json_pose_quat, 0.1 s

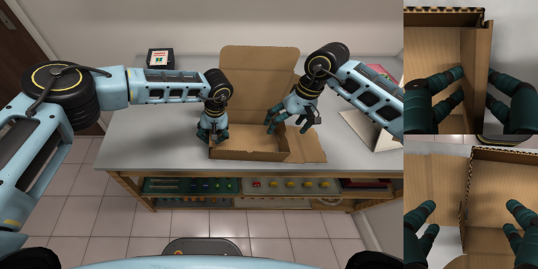R 477 -263 894, -4 4 -100, -6 100 4, 91, tips 19 -53 131, 19 54 131, -19 54 131, -19 -54 131. L 477 -34 830, 0 0 -100, 4 100 0, 16, tips 19 17 129, 19 -15 129, -19 -15 129, -19 17 129. Base. Head 1 55. Camera 127 -1 1341, 58 1 -82, 1 -100 0
{"right": {"position": [0.477, -0.263, 0.894], "rotation": [0.020, 0.031, -0.999, -0.021], "gripper": 0.091, "thumb": [0.019, -0.053, 0.131], "index": [0.019, 0.054, 0.131], "middle": [-0.019, 0.054, 0.131], "ring": [-0.019, -0.054, 0.131]}, "left": {"position": [0.477, -0.034, 0.830], "rotation": [0.000, 0.022, 1.000, -0.002], "gripper": 0.016, "thumb": [0.019, 0.017, 0.129], "index": [0.019, -0.015, 0.129], "middle": [-0.019, -0.015, 0.129], "ring": [-0.019, 0.017, 0.129]}, "base": [0.000, 0.000, 0.000], "head": [0.010, 0.954]}

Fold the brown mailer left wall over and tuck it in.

{"right": {"position": [0.474, -0.246, 0.915], "rotation": [-0.029, 0.207, -0.973, -0.096], "gripper": 0.077, "thumb": [0.019, -0.044, 0.132], "index": [0.019, 0.041, 0.132], "middle": [-0.019, 0.041, 0.132], "ring": [-0.019, -0.040, 0.132]}, "left": {"position": [0.477, -0.032, 0.831], "rotation": [0.000, 0.022, 1.000, -0.015], "gripper": 0.000, "thumb": [0.019, -0.004, 0.118], "index": [0.019, 0.015, 0.111], "middle": [-0.019, 0.015, 0.111], "ring": [-0.019, -0.017, 0.110]}}
